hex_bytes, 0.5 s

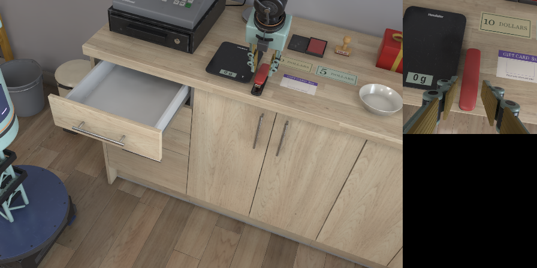R 268 840 1157, 12 93 34, 94 0 -34, 46. Camera 1844, 5 71 70, 100 -7 0

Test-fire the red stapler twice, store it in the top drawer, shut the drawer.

8A480E8267F58077FDA52
